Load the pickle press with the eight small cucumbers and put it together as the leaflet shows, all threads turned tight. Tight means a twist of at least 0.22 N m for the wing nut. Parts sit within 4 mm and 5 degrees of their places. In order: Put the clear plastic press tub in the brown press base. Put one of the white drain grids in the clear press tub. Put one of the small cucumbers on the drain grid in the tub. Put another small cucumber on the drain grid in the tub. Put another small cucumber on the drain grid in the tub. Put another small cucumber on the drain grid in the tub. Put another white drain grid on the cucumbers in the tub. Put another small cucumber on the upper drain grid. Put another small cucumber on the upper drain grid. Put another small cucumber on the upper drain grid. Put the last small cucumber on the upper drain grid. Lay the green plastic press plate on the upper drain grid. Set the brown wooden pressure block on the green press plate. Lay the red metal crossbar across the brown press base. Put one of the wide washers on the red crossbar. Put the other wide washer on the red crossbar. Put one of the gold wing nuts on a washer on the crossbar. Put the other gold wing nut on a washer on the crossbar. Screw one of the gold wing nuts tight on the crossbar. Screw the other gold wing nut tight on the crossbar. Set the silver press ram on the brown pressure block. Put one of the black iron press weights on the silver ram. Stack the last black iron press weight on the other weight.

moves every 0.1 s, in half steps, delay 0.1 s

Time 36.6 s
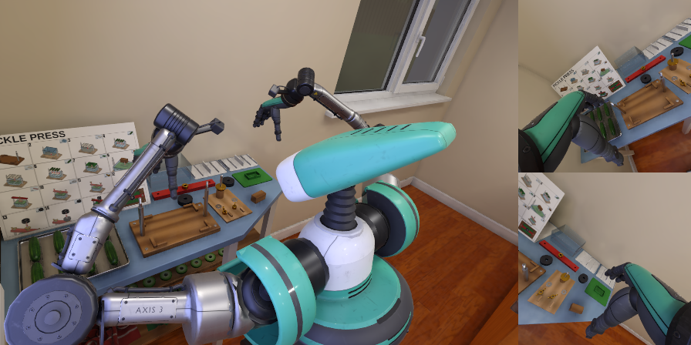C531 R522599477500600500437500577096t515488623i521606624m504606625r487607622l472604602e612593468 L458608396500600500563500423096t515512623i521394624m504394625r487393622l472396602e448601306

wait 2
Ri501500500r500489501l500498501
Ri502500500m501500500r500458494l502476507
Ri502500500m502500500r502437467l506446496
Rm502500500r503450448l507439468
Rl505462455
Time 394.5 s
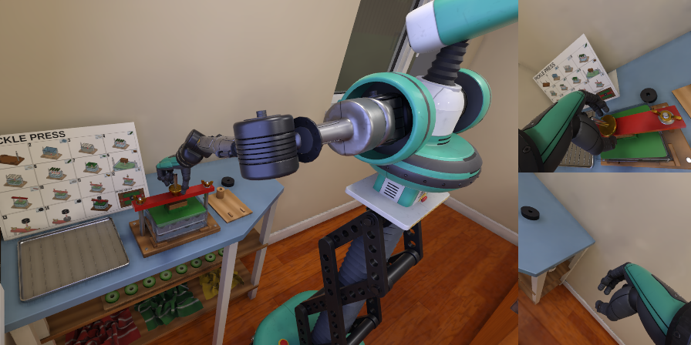C531 R585644548500600500423500564018t515530625i524563625m506563626r490540566l479539560e682559532 L457637435499600501581501441047t515485624i524422626m506422625r490460564l478460557e511553351

L502414502r500500502
L503424518496494500500t500505500i500495500m500494500r500500501
L505466546492484502500t500511500i500489500m500489500
L506510574490476505500
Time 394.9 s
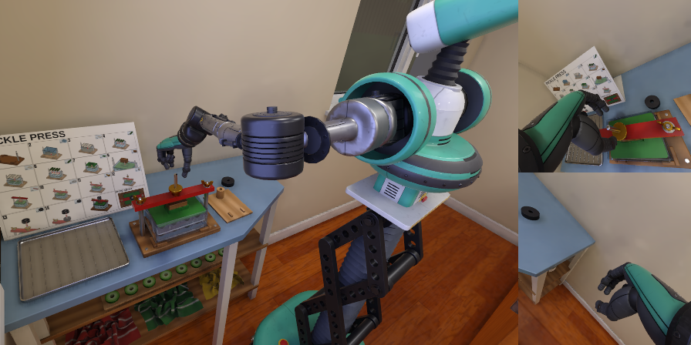C531 R585644548500600500423500564018t515530625i524563625m506563626r490540566l479539560e682559532 L458623439498600498584501446057t515489625i524417626m506417625r490460566l478460559e511552351

L505542588488472507500
L505558592486470507500
L507562590486470505500
L509566586486470505500e473554632
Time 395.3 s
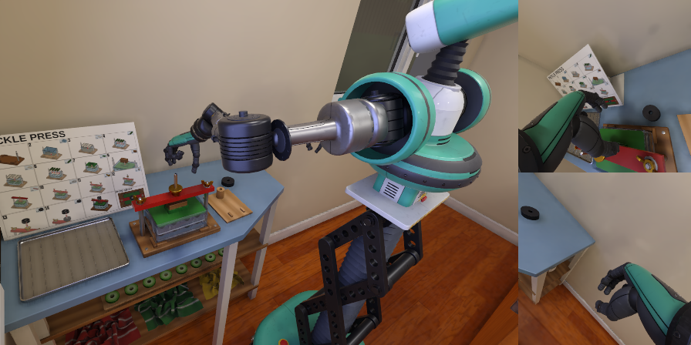C531 R585644548500600500423500564018t515530625i524563625m506563626r490540566l479539560e682559532 L459633458496599488594499465069t515496624i524411626m506412625r490460566l478460559e502563373

L508572580484468505500
L506578564488474505500
L504586542494488502500
L501588520
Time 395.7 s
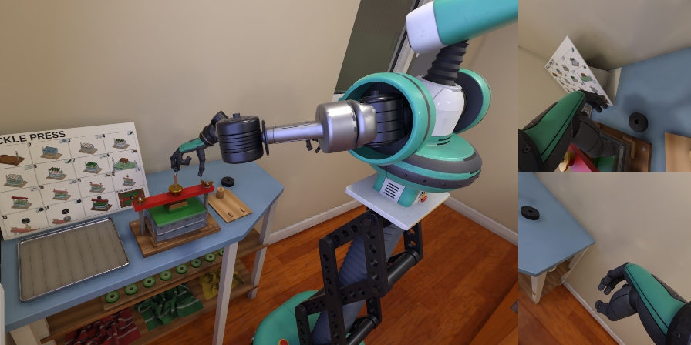C531 R585644548500600500423500564018t515530625i524563625m506563626r490540566l479539560e682559532 L460649471497598480598499482069t515496624i524411626m506412625r490460566l478460559e501574396

L500590504500500502500
L500580498
L500564498
L500540500e507512516
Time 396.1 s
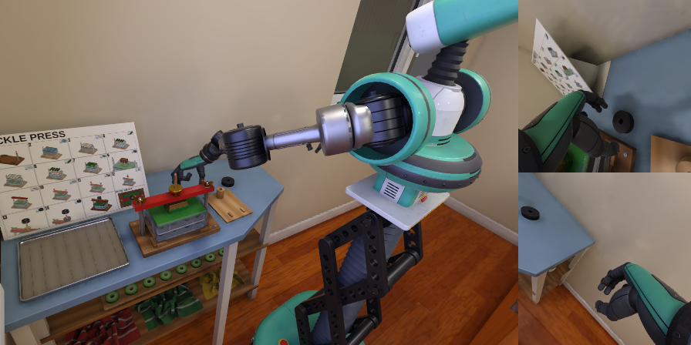C531 R585644548500600500423500564018t515530625i524563625m506563626r490540566l479539560e682559532 L460665472496598479598500482069t515496624i524411626m506412625r490460566l478460559e504580401

L502518498
L500502500
L500500498
hold
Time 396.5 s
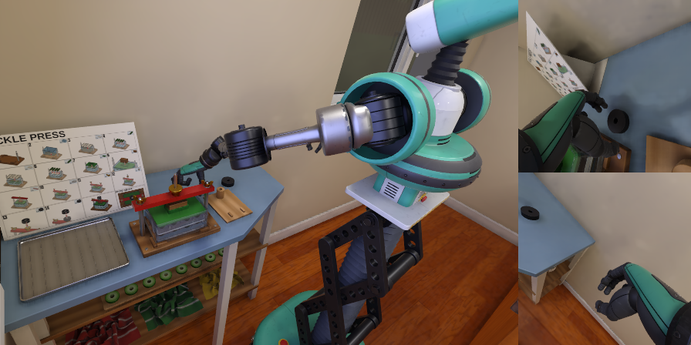C531 R585644548500600500423500564018t515530625i524563625m506563626r490540566l479539560e682559532 L460668472496598480598500482069t515496624i524411626m506412625r490460566l478460559e505581403

hold
L492512500t500501500i500498500m500498500
L486524503
L486532503
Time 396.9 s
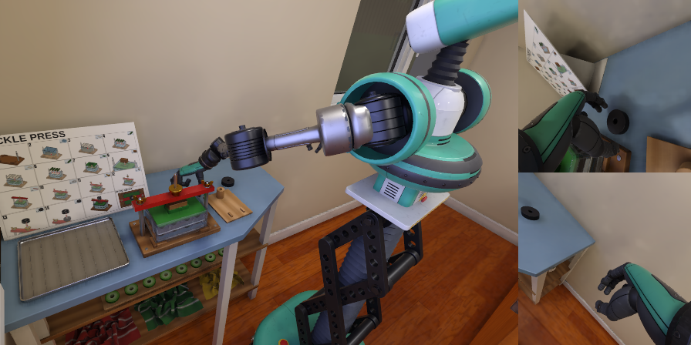C531 R585644548500600500423500564018t515530625i524563625m506563626r490540566l479539560e682559532 L459671472496598479598500482071t515496624i524410626m506410625r490460566l478460559e506583404

L488534503
L492532500
L498526500
L502514500
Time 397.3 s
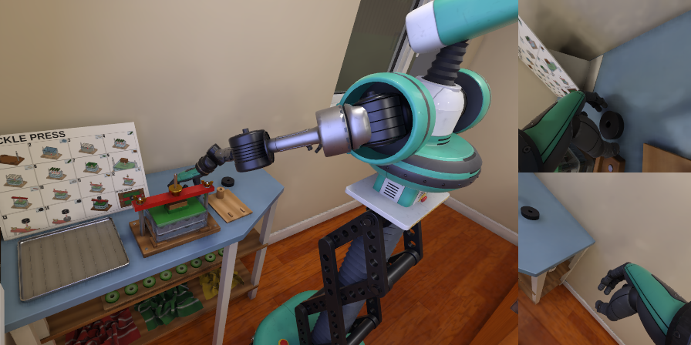C531 R585644548500600500423500564018t515530625i524563625m506563626r490540566l479539560e682559532 L457677472496598479598500482072t515497624i524410626m506410625r490460566l478460559e508585408

hold
hold
Lt500497500i500502500m500503500
Lt500495500i500504500m500505500
Li500504500m500505500
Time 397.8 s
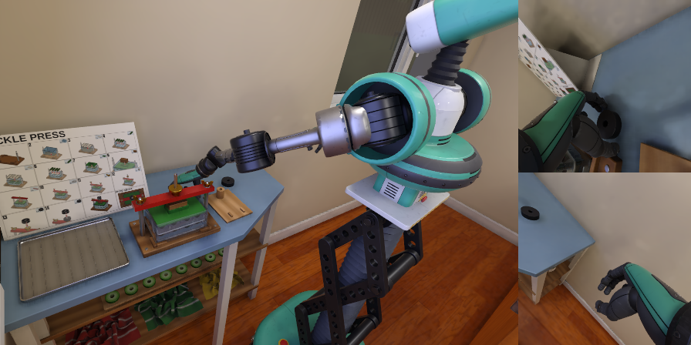C531 R585644548500600500423500564018t515530625i524563625m506563626r490540566l479539560e682559532 L457678473496598480598500482067t515494624i524411626m506412625r490460566l478460559e509586409

Lt500496500i500504500m500505500
Lt500496500i500505500m500505500
Lt500496500m500505500
Lt500496500i500505500m500505500
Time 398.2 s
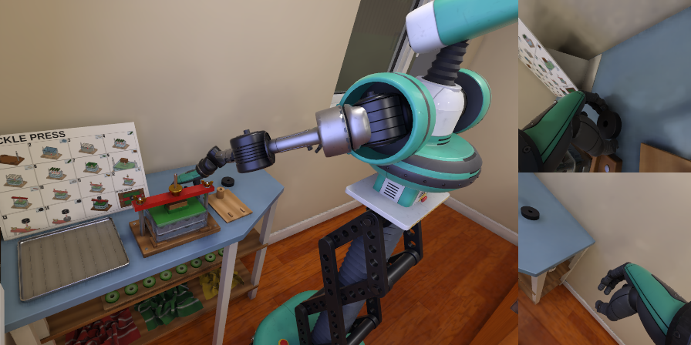C531 R585644548500600500423500564018t515530625i524563625m506563626r490540566l479539560e682559532 L457678473496598480598500482058t515490624i524416626m506418625r490460566l478460559e509586409

Lt500496500i500505500m500505500
Lt500496500i500505500m501500500
L500500500t500501500i500505500m500499500
Lt500497500i499502500m500502500
Lt501487498i499505499m500507498r500500498l501500498
Lt502478496i499509498m500511497r500500497
Lt502477496i499511498m500511497r500500497l501500497
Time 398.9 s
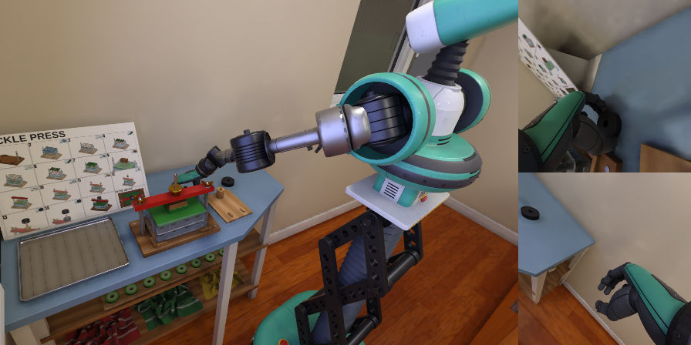C531 R585644548500600500423500564018t515530625i524563625m506563626r490540566l479539560e682559532 L457678473496598480598500482050t515486624i524422626m506421625r490460566l478460559e509586409

Lt502476495i499513498m500512497r500500497
Lr500500497l501500498
Lr500500497l500500498
Lt502477496r500500497l500500498
hold
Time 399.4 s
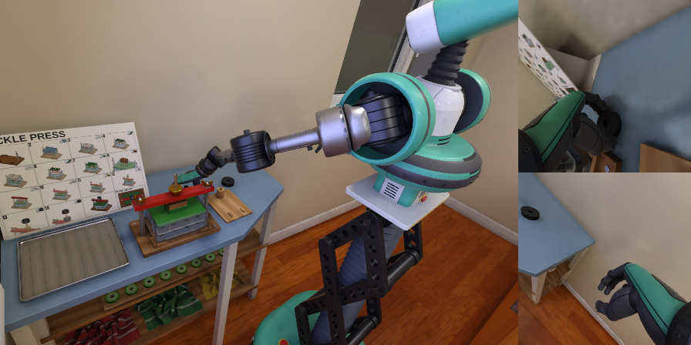C531 R585644548500600500423500564018t515530625i524563625m506563626r490540566l479539560e682559532 L457679473496598480598500482048t515485624i524422625m507422625r490460560l479460555e509586409

L500494500r500499497l500499498
L500476500
L498452500
L500428500r500499499l500499498
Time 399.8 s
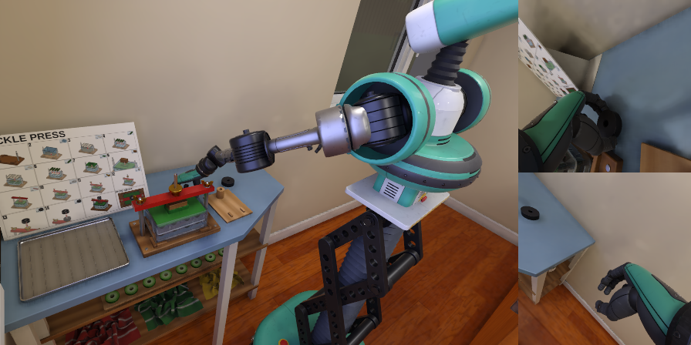C531 R585644548500600500423500564018t515530625i524563625m506563626r490540566l479539560e682559532 L457676473496598480598500482048t515485624i524423625m507422625r490459557l478459552e507584406

L502412500e474458469
L500404500e476456471
L500404500t501476495r499499499e481460475
L502406500e483462479
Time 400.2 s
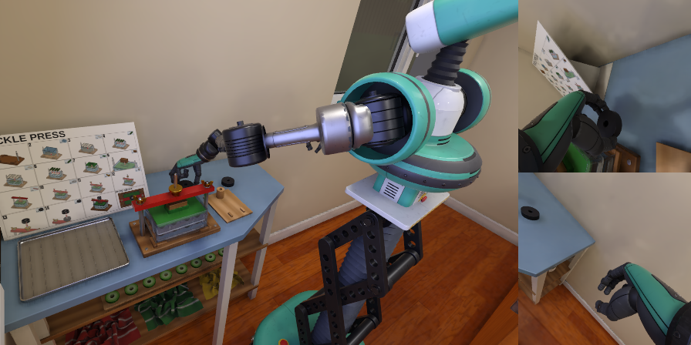C531 R585644548500600500423500564018t515530625i524563625m506563626r490540566l479539560e682559532 L457660473496598480598501482048t515485624i524423625m507422625r490459557l478459551e503578401

L502406502
L500406500
L500406498
L501410486500504498500
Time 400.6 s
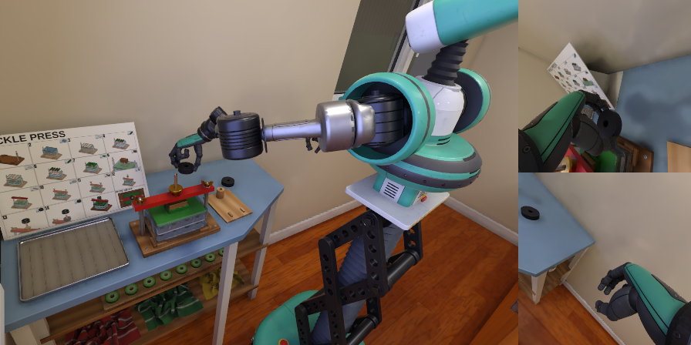C531 R585644548500600500423500564018t515530625i524563625m506563626r490540566l479539560e682559532 L457638472496598480598500482048t515485624i524423625m507422625r490458556l478459551e500569395

L502418468500510498500
L501434438498520500500
L501450412498530500500
L500462396500536500500
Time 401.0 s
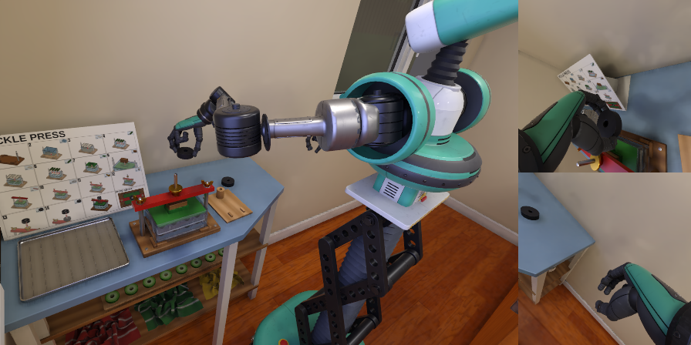C531 R585644548500600500423500564018t515530625i524563625m506563626r490540566l479539560e682559532 L457623466494598480597500474048t515485624i524423625m507422625r490458556l478459551e499563384

L502468392500536500500
L502474400500536498500
L501482414500532498500
L501504444500520500500
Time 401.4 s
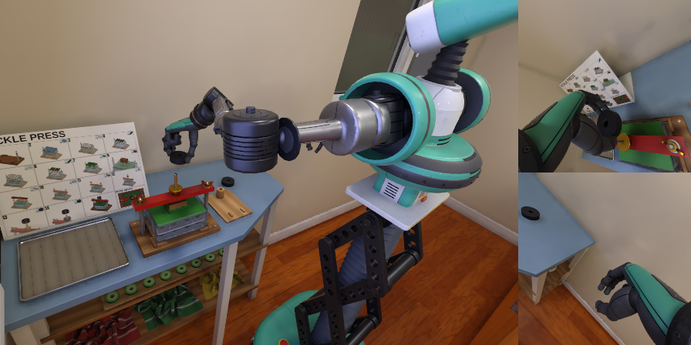C531 R585644548500600500423500564018t515530625i524563625m506563626r490540566l479539560e682559532 L457616443489598482586500449048t515485624i524423625m507422625r490458556l478459551e507555358

L500524472
L500520492
hold
L500498500
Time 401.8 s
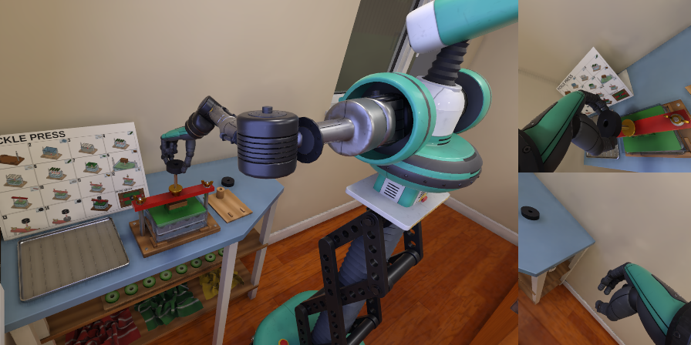C531 R585644548500600500423500564018t515530625i524563625m506563626r490540566l479539560e682559532 L457619436488598483581500442048t515485624i524423625m507422625r490458556l478459551e511551351

hold
hold
hold
L502498500
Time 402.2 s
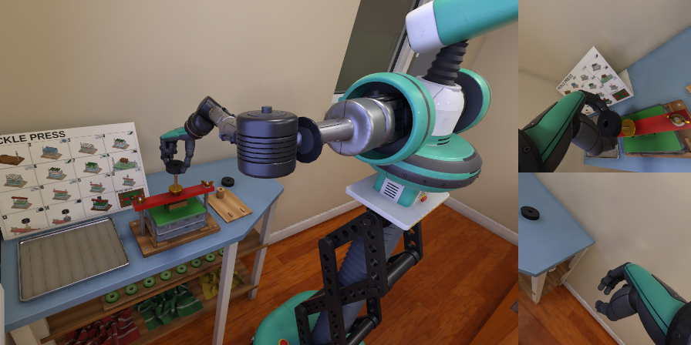C531 R585644548500600500423500564018t515530625i524563625m506563626r490540566l479539560e682559532 L457619435488598483582500442048t515485624i524423625m507422625r490458556l478459551e511551351

L504502500
L506506500498500500500
L506506500
L506504500
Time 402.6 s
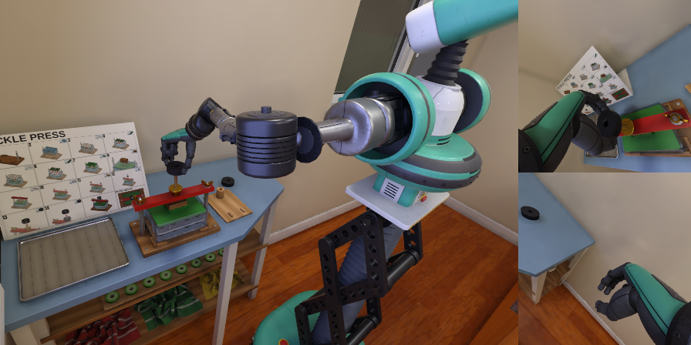C531 R585644548500600500423500564018t515530625i524563625m506563626r490540566l479539560e682559532 L458621435488598482581500442048t515485624i524423625m507422625r490458556l478459551e511552351

L502504500
L500506500
L500508500
L502506500
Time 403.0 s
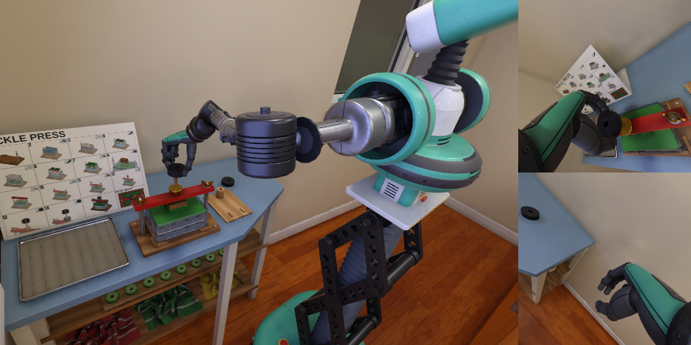C531 R585644548500600500423500564018t515530625i524563625m506563626r490540566l479539560e682559532 L458622435488598482582500442048t515485624i524423625m507422625r490458556l478459551e511552351

L502502500
hold
hold
L500514500
L500530500
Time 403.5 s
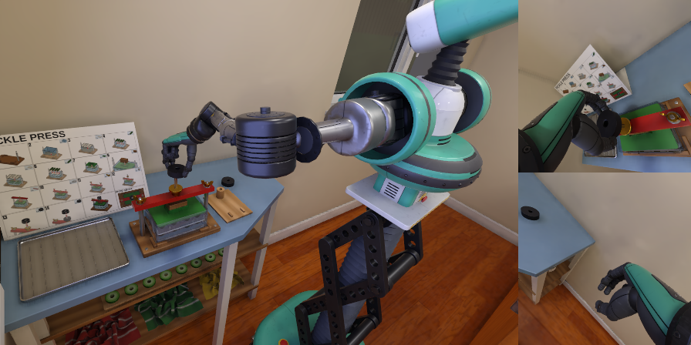C531 R585644548500600500423500564018t515530625i524563625m506563626r490540566l479539560e682559532 L458623435487598482582500442048t515485624i524423625m507422625r490458556l478459551e511552351

L500546498
L498546500
L500540500
L502528500500502502500
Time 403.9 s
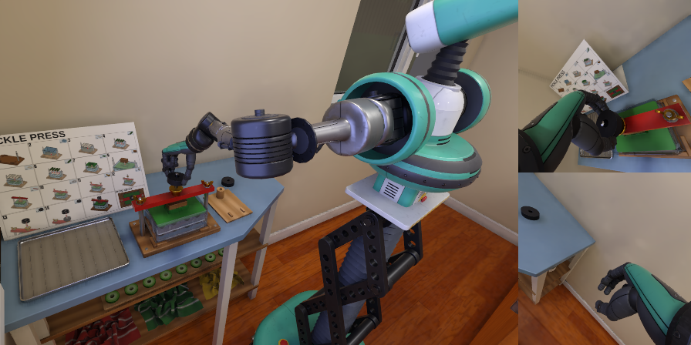C531 R585644548500600500423500564018t515530625i524563625m506563626r490540566l479539560e682559532 L458631435488598482582499442047t514485624i524423625m506422625r490458556l478459551e510554353

L502512500
L502502500
hold
hold
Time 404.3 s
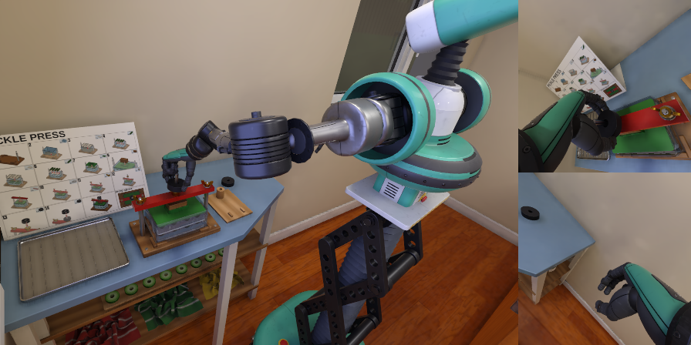C531 R585644548500600500423500564018t515530625i524563625m506563626r490540566l479539560e682559532 L458635435487598482581500441047t514485624i524423625m506422625r490458556l478459551e509555354

L500500500t501488498i499506499m500506499
Lt499500500i500501500m500501500
Lt500501500i500499500m500499500
L502498500t500501500i500498500m500498500
